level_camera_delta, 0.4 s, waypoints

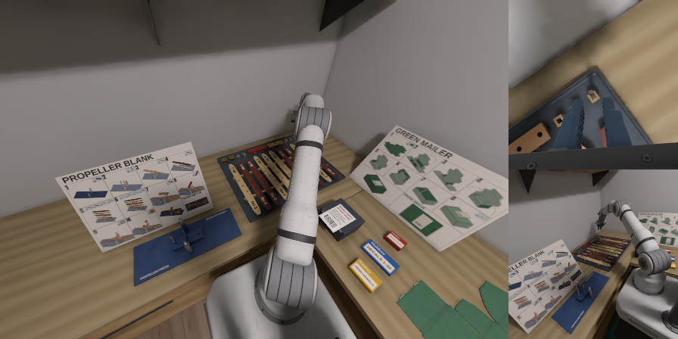R 263 542 901, 3 87 48, 100 0 -7, 20. Base. Camera 660, 0 71 70, 100 0 0

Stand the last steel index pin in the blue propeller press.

R500541523502500500500 B500500500
